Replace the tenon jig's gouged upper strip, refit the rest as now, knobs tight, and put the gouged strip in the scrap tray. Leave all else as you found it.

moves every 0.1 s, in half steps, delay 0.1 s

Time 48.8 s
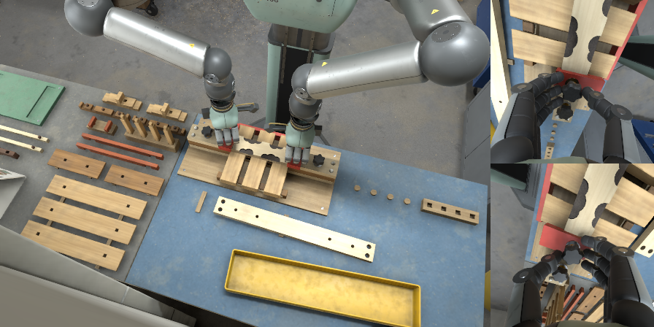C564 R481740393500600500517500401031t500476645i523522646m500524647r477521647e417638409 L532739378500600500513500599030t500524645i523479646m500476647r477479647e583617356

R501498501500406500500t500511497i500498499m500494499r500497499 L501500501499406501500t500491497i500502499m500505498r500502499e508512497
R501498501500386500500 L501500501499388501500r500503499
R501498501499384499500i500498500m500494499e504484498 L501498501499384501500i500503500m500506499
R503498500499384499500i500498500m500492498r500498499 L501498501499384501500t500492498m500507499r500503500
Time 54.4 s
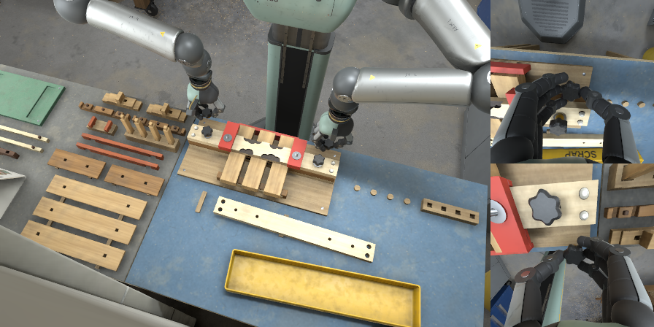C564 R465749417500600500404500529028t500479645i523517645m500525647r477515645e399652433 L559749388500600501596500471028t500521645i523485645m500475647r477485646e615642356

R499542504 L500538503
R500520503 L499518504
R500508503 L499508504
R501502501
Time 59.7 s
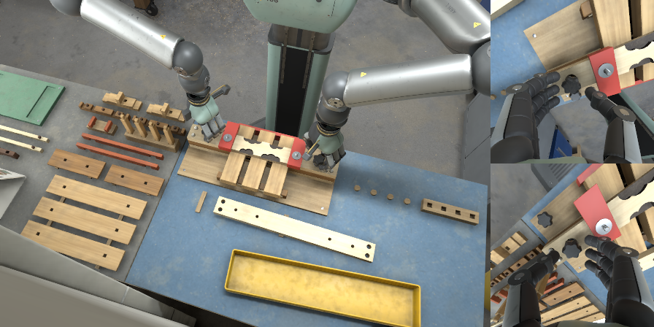C564 R466740398500600500558500419041t500470645i523528646m500528646r477528646e404637424 L548739373500600500435500576040t500530645i523473646m500472647r477473647e607626356

R500520503501596501500 L501520501500592500500e490502496
R501514501499576501500 L500516503500572500500
R501510501499550501500 L500508503500548500500
R501504501500524500500 L502502504500522500500
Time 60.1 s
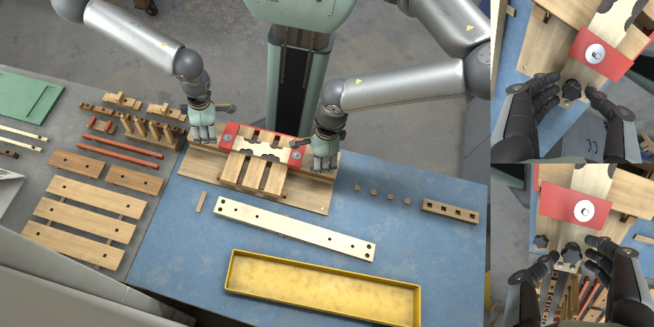C564 R465744398500600500499500400041t500470645i523528646m500528646r477528646e404642424 L548743373500600500489500599040t500530645i523473646m500472647r477473647e604626355

L501500501
hold
hold
R500498503500492500500t500502500i500498500m500498500r500498500 L501498501500494500500t500496500i500502500m500503500r500503500
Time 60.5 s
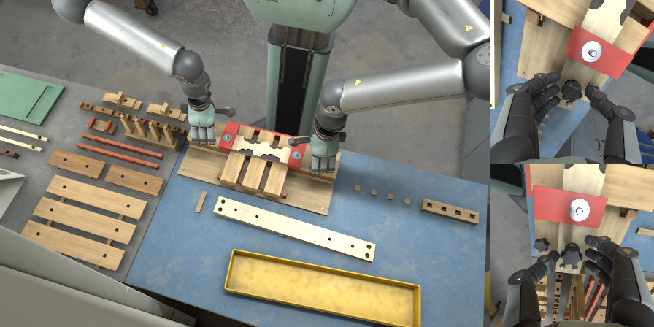C564 R465744398500600500493500400041t500470645i523528646m500528646r477528646e404643424 L548743373500600500495500600040t500530645i523473646m500472647r477473647e604627355

R502498504500486500500t500506500i500494500m500494500r500495500 L501498501500488500500t500494500i500506500m500507500r500505500
R502498504500488500500t500509500i500491500m500491500r500491500 L502498504499488501500i500509500m500506500r500505500
R500498503499490501500t500501500i500499500m500499500r500500501 L502498504499490501500t500494500i500504500m500506500r500505500
R500498503499492501500t500507498i500497499m500497499r500497499 L501498501500492500500t500494500i500504500m500501500r500505500
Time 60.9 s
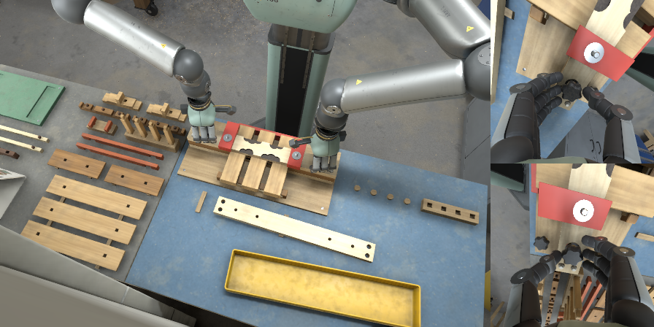C564 R465744398500600500500500400031t500475645i523522646m500523647r477522646e404643424 L548743373500600500488500599032t500525645i523478646m500476647r477477647e605627355

R501500501500486500500t500513495i500495498m500494498r500495498 L501500501500486500500t500499499i500499500m500502499r500501500
R501500501499448499500t500518493i500491497m500490497r500491497e500494500 L500500503500448500500t500492497i500503499m500506498r500503499
R501498501499408499500t500516494i500493498 L501498501500408500500t500485494i500507498m500510497r500505498
R501498499500390500500t500516495i500495499m500488497r500495499e504488496 L501498501500390500500t500481492i500509497m500513496r500508497e510512498
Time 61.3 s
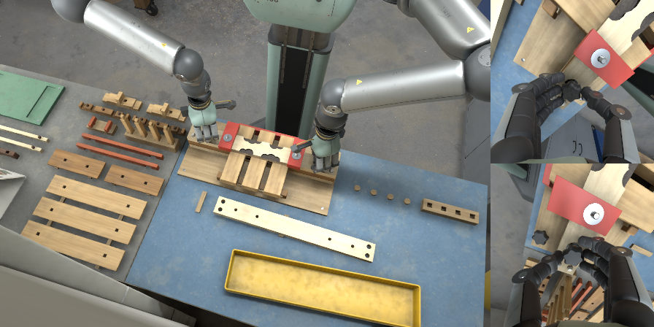C564 R465744399500600500528500404028t500479643i523516644m500524646r477517644e404642424 L548743373500600500461500592030t500523645i523480646m500475647r477480646e605628355

R503496497500384500500i500497500m500487497r500497500 L503498503499386501500t500483493m500514496
R504496498499384499500m500486497e501486496 L504498501499386501500t500483494i500505499m500516496r500505499e507510501
R504498498499384499500t500515495i500498500m500485497r500498500 L506498503500386500500m500517495
R506498500500382500500i500498500r500498500 L504498504500386500500m500518495
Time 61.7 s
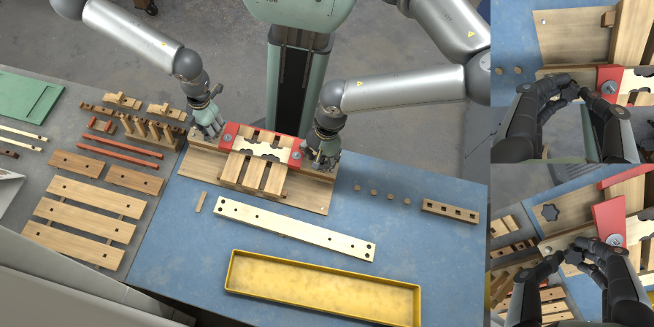C564 R465744398500600500591500459028t500479644i523513644m500525647r477513644e404640423 L548743373500600500405500530028t500520644i523488644m500474647r477486644e607631355

R506498500500384500500t500516495m500484496e508490491 L506498505500388503500
R507498501499382499500 L506498505500384503500e509514502
R506498503499384499500 L505498507500386500500e501508499
R504498504500384500500t500516494 L503498508500386500500e501512499
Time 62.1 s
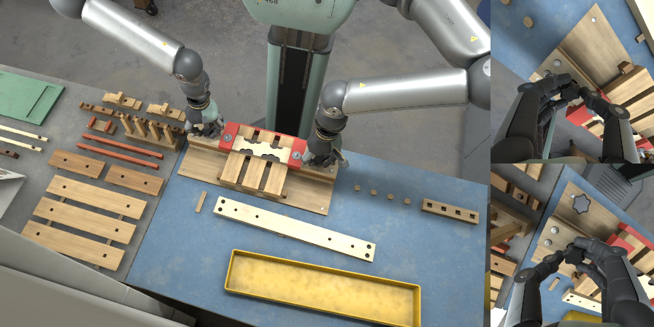C564 R465744398500600500590500543028t500479644i523511644m500524647r477512644e405637423 L548743372500600500414500448028t500520644i523490644m500475647r477487644e609634355

R506498505500384500500 L502498510500386503500e504516501
R506498505499382499500 L502498510500386503500e507514501
R505498507499382499500 L499498510500386503500e503510500
R502500507500384500500 L499498510501386501500
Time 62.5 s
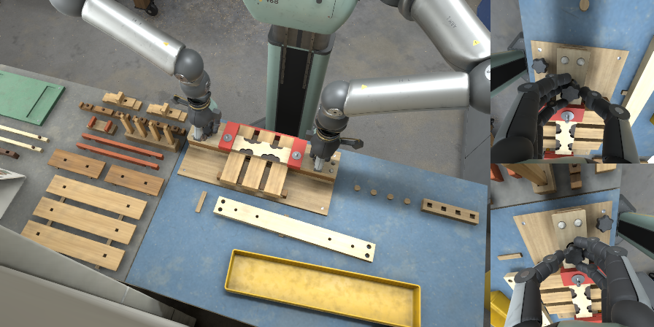C564 R465744397500600500526500596028t500480644i523511644m500525647r477512644e406635422 L549743372500600500483500402028t500521645i523490644m500475647r477488644e610636355

R502500507500384500500 L496498510500384500500
R502498507501384499500e508490494 L495498509499386501500
R499500507501382499500 L493498507499386501500
R499500507499382499500e497510503 L493498507500386503500e503510500
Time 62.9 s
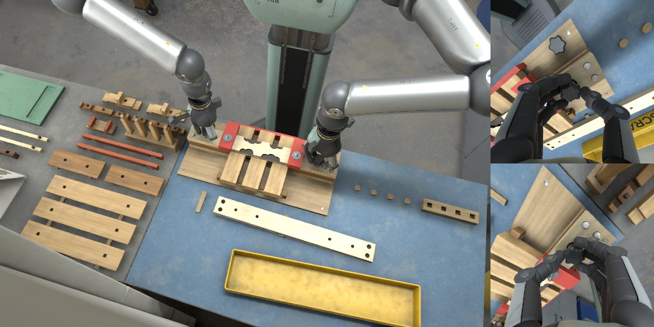C564 R466744397500600500444500583028t500480644i523511644m500525647r477512644e407633420 L549743373501600500564500423028t500521645i523490644m500475647r477488644e611639355

R497498506499384499500 L493498505499386501500e499506499
R497500506499384499500t500517494i500497500m500481495r500498500 L493498505499386501500e500510500
R496500504500384500500 L492498503499386501500e500514500
R496498504500384500500 L493498502499386501500e493496499
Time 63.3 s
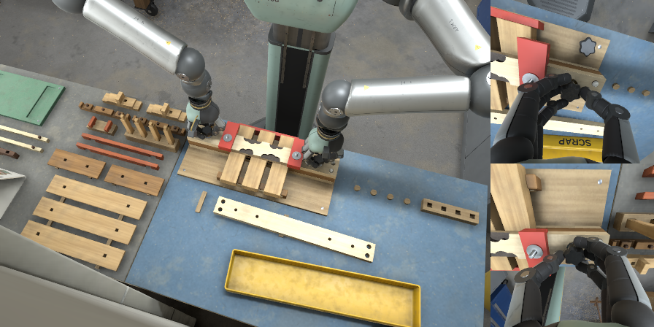C564 R466744398500600500401500510027t500480644i523511644m500525647r477511644e407632420 L549743373500600500600500497028t500521645i523490644m500475647r477488644e612641355

R496500502500384500500 L493498502499386501500e491486498
R496500502499382499500 L493498499499384501500
R496500502500392497500t500515494i500501499 L496498499499394501500e500506500
R496500499500432500500t500514495i500502500m500484495r500501500 L496498499499432501500
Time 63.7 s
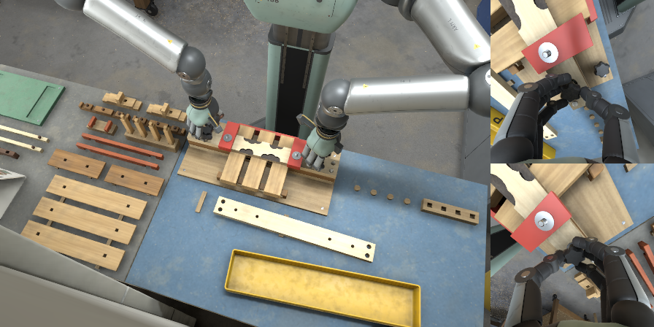C564 R466744399500600500427500431027t500480645i523509644m500525647r477510644e408630420 L549743374500600500568500573028t500521645i523490644m500475647r477488644e612641355

R496500499500476500500t500513495m500485495
Rm500483495
Rt500514495m500482495 L497498497500500500500
Rt500516494i500499500r500499500
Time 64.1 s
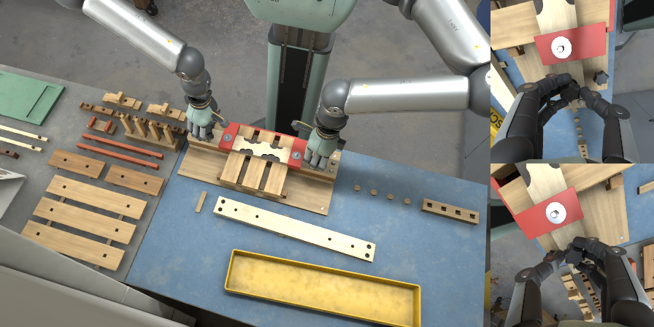C564 R466744399500600500442500418028t500480645i523510644m500525647r477511644e408629420 L549743374500600500552500585028t500521645i523490644m500475647r477488644e612641355

R499500501t500517493m500481494 L499500501
hold
hold
Rr500499499 L500498500
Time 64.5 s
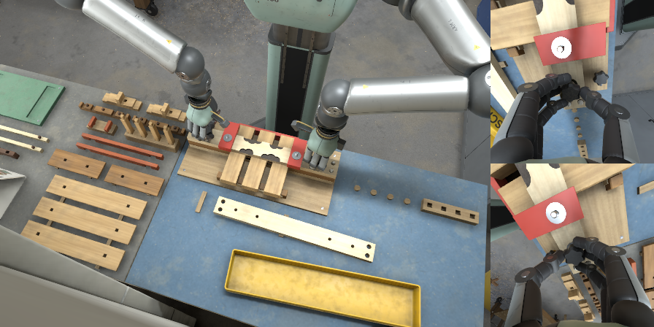C564 R466744399500600500442500418027t500480644i523510644m500525647r477511644e408629420 L549743374500600500552500585028t500520645i523490644m500475647r477488644e612641355

Rt500514495m500484495 Lt500486495m500515496
R499500499500506500500t500506498m500493498r500499500 L499498499500506500500t500494498m500506499r500501500
R497500497500512500500t500499500m500500501r500501500 L497498497500512500500t500501500m500501500r500499500
R497500497500512500500i500501500m500501500 L497498497500514500500i500499500m500499500
R499500499500512500500i500502500r500502500 L497500497500514500500i500498500r500498500
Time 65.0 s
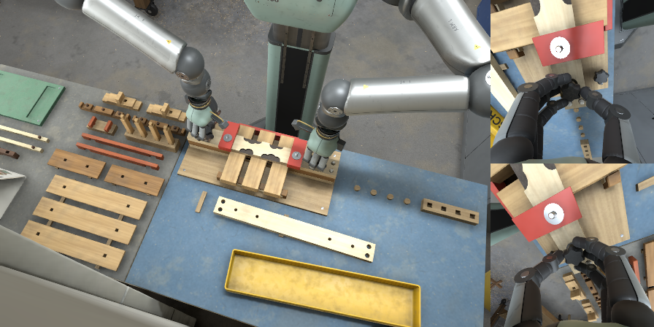C564 R466744398500600500438500421030t500478645i523510644m500526648r477510644e408630420 L549743373500600500556500583030t500522645i523490644m500475648r477488644e612641355

R499500499500546500500t500500499i500503500m500501499 L499500499500546500500t500500499m500498500r500498500
R500498500499588501500t500499500i500504501m500503500r500503501 L500498500500588500500t500501499i500497500m500497499r500497500
R500498500500612503500t500495500i500509501m500506500r500509501e497510500 L500498500500612500500t500504500i500491501m500494500r500492501e493486499
R501498499501618501500t500494500i500513502m500505500r500513502 L500500500500618500500t500505500i500488502m500496500r500489502
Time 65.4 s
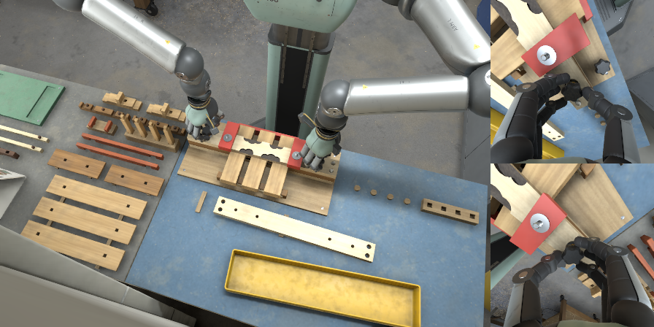C564 R466744398500600500410500457034t500476645i523513644m500527647r477513644e408631420 L548743373500600501587500549035t500525645i523487644m500472647r477485644e612641355

R500500500500616500500t500493500i500512502m500502500r500512502 L500498500500616500500t500505500i500489503m500499500r500490502
R500500503500618500500t500497500m500499500e496512504 L500498503500618500500i500492502m500502499r500493501e493486499
R502498504501616501500i500504501m500497500r500504501 L500498503500616500500t500501500m500503499
R502498504501616501500t500501500m500496500 L502498504499616499500t500499500i500497500
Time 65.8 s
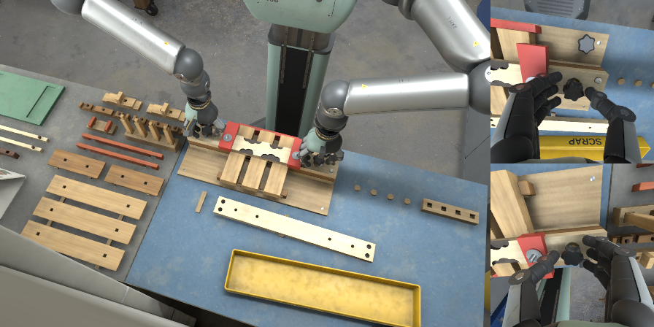C564 R465744398500600500409500542043t500470645i523525646m500530647r477525646e406634421 L548743373500600500593500464042t500530645i523475646m500471647r477475646e611638355

R500498503500616503500i500502500m500497499e499514501 L502500504500616500500m500502500r500499500e490488499
R501498501499618501500r500501500 L501500501501618499500
R501498501500618500500e496510504 L500498500501618499500
R500500503500618500500 L500498503500618500500
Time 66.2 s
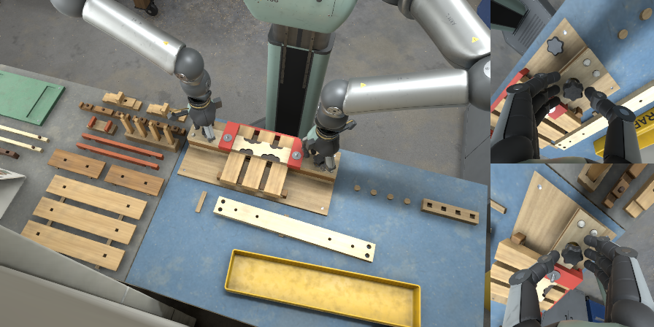C564 R465744398500600500474500597038t500471645i523527646m500527646r477526647e406636422 L548743373500600500532500405038t500529645i523473646m500473647r477473646e609635355

R501500501501618501500 L501498501500618500500e492486500
R501500501501618501500 L503500503500618500500
R501498501501618501500e501506499 L500500503500618500500
R500498503500616500500 L501498501500616500500
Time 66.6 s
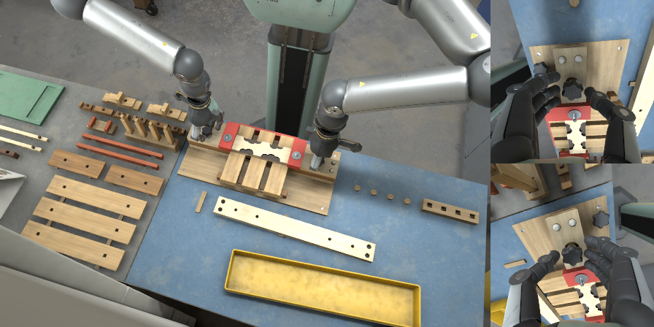C564 R465744398500600500558500581038t500471645i523527646m500527646r477527647e405639423 L548743373500600500448500415038t500529645i523473646m500473647r477473646e608632355

R500498503499616501500 L501498501500616500500e489482501
R500500503501616501500 L500498503499616499500
R501498501501618501500 L500498503499618499500e499504499
R501500501500616500500 L500500503501616499500
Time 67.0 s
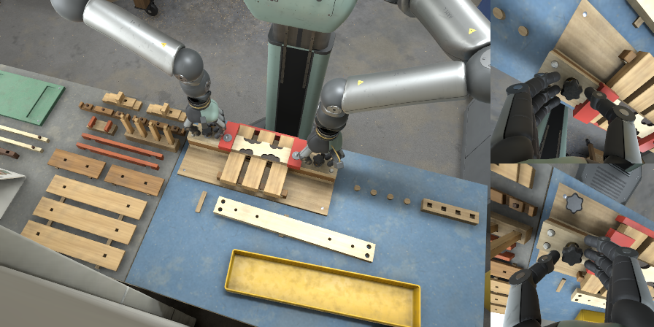C564 R465744398500600500600500507038t500471645i523527646m500527646r477527647e404641423 L548743373500600500401500486038t500529645i523473646m500473647r477473646e606629355

R501498501499616501500e499506501 L501500501501616499500e500504500
R502498504501616501500 L501498501500616500500
R503498503501616501500 L501498501500616500500
R501498501500618500500e499508501 L501498501500618500500e506506500
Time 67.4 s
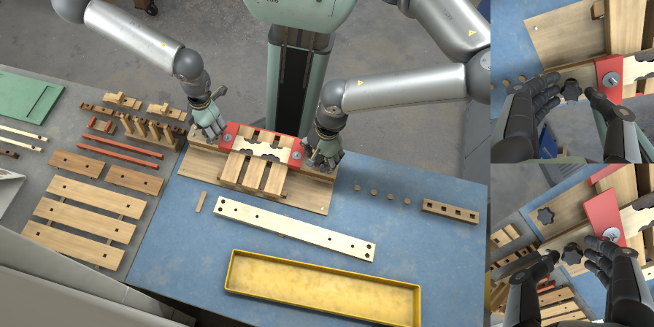C564 R465744398500600500570500429038t500471645i523527646m500527646r477527647e404643424 L548743373500600500425500567038t500529645i523473646m500473647r477473646e606630355

R499498501500618500500 L500498503500618500500
R500500503500614500500e503494497 L500500503501614499500
R501500501500578500500e507482493 L501500501501578499500
R501498501500530500500 L501498501500530500500
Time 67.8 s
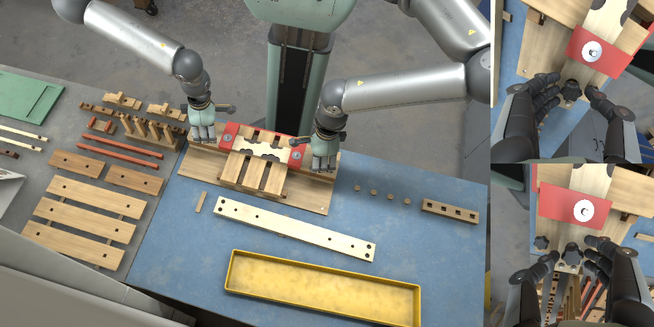C564 R465744398500600500493500400038t500471645i523527646m500527646r477527647e403643424 L548743373500600500500500600038t500529645i523473646m500473647r477473646e606629355

hold
hold
R500498503500494500500t500501500i500499500r500499500 L500500503500492500500t500499500i500501500m500501500r500501500
R500498503500488500500t500505500i500496500m500496500r500495500 L500500503500488500500t500495500i500504500m500504500r500504500
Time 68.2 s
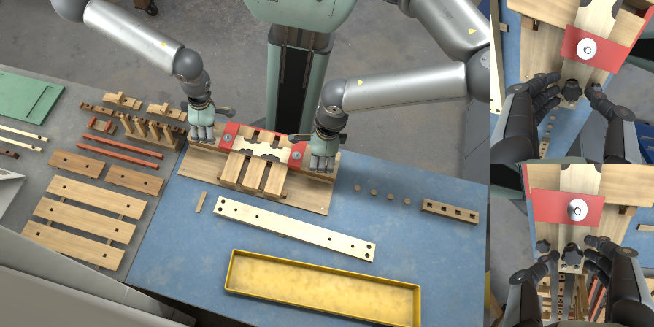C564 R466744398500600500488500401038t500471645i523527646m500527646r477527647e404642424 L548743373500600500505500600038t500529645i523473646m500473647r477473646e606629355

R500500500500488500500i500495500 L501498501500488500500i500505500m500505500
R501500501499490501500t500505500m500496500r500495500 L501498501500490500500t500495500m500505500r500505500
R501498501499492501500t500505500i500495500m500496500r500495500 L500498503500492500500t500495500i500505500m500499500r500504500
R501498501500486500500t500502499i500500501m500499500r500499500 L500500503499486501500t500498500i500501500m500501500r500499500
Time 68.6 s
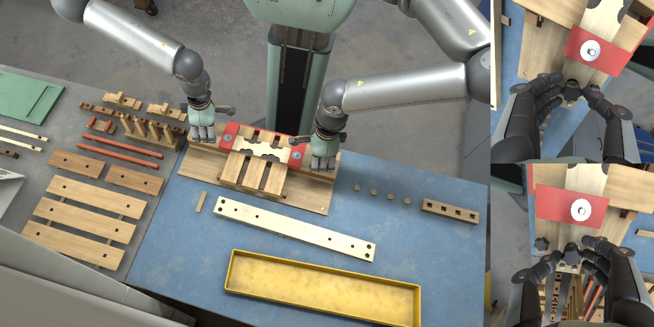C564 R465744398500600500496500400032t500475645i523523646m500524646r477522647e404642424 L548743373500600500497500600031t500525645i523477646m500476647r477478646e606629355

R501498501500448500500t500505498i500499499m500498499r500499499 L501500501499448501500t500495499i500501500m500504499r500501500
R500498503500406500500t500509497i500498499m500496499r500498499e504492496 L501498501500406500500t500493497i500502499m500507498r500502499
R501498501499388499500t500510497i500497499m500495499r500497499 L501498501500388500500t500492497m500507498
R500498500499384499500i500497499m500494498r500497499e501486499 L501498501499384501500t500491497i500504499m500508498r500505499
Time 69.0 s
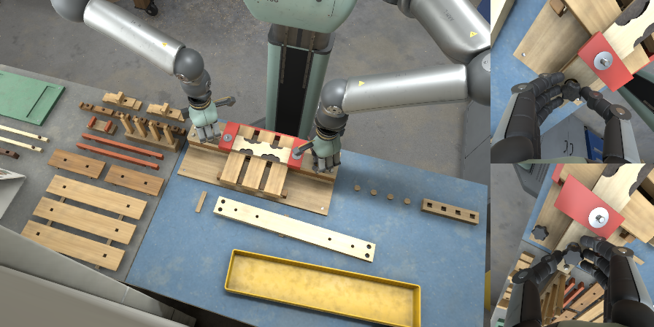C564 R465744398500600500543500410029t500477644i523521646m500524646r477519646e404641423 L548743373500600500451500587029t500522645i523480646m500476647r477479646e607631355

R500498500499384499500m500493499 L501498501499384501500
R503498500500384500500i500498500r500498500 L501498501500384500500e503510500
R503498500500384500500m500492498e507488493 L501498501500384500500m500509498
R504498501499384499500 L503498503499384501500i500501500
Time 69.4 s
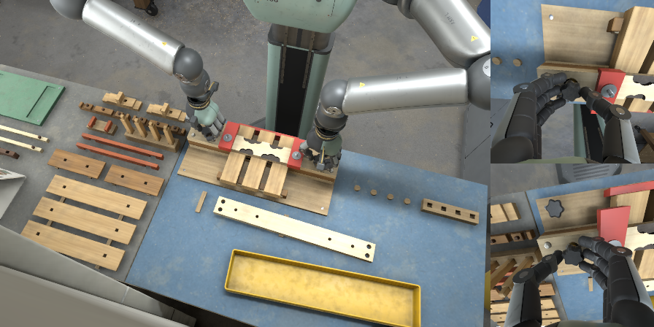C564 R465744398500600500597500475029t500478644i523518645m500524647r477517645e405639423 L548743373500600500402500518028t500522644i523483645m500475647r477483645e609634355

R504498501499384499500 L502498504499384501500
R503498503500382500500t500508498e507488493 L502498504500382500500e504510498
R503498503500382500500 L502498504500382500500
R503498503499382499500e509486492 L500498506499382501500
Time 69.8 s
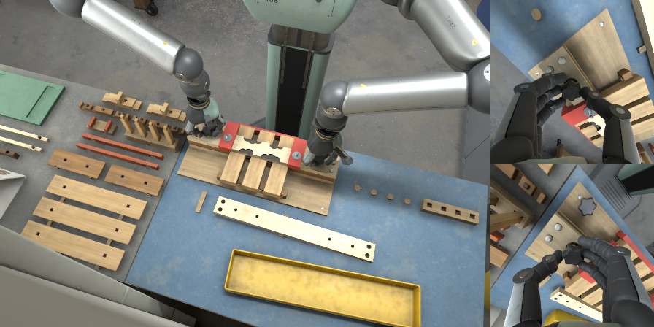C564 R465744398500600500581500558028t500478644i523518646m500524647r477516645e405636422 L548743373501600500423501436028t500522644i523483645m500476647r477483645e610637355

R503498503499384499500 L500498506499384501500
R504498504499384499500 L500498506500384503500e503512503
R502498504500382500500e505488494 L499498507500382503500
R502498504500382500500 L499498507499382501500
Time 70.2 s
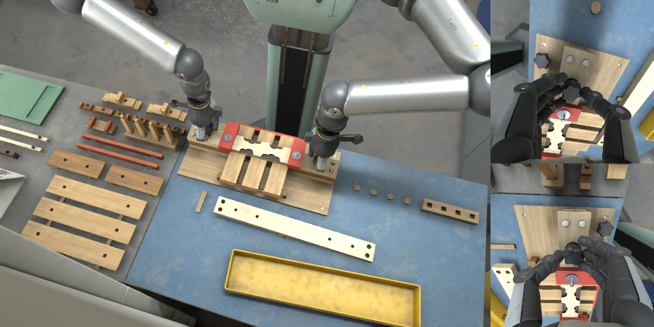C564 R465744398500600500508500600028t500478644i523518646m500524647r477516645e406634421 L549743373500600500499500400028t500522645i523483645m500476647r477483645e611639355

R502500504500382500500 L497498506499382501500
R500500506499382499500t500508498i500499500m500491498r500499500e497510503 L497498506499382501500t500490497
R500498506499384499500 L496498504500384503500e494494500
R499498504500386500500 L496498504501384501500e490484499
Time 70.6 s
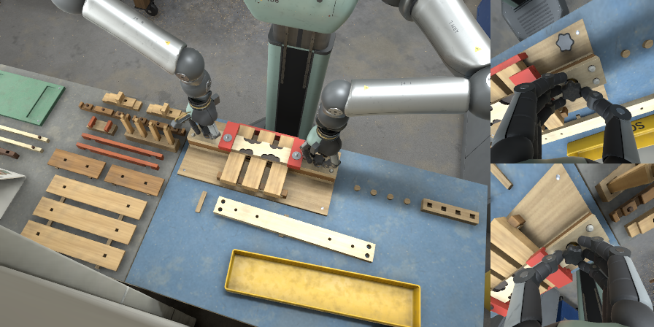C564 R466744398500600500428500570028t500478645i523517646m500524647r477516645e407633421 L549743373500600500577500436028t500523645i523483645m500477647r477483645e612642355

R499498504500384500500 L496498504500384500500
R499500504500382500500 L497498503499384501500e500508500
R497500503499382499500e497512503 L496498502499382501500
R497498503499382499500 L496498502499382501500
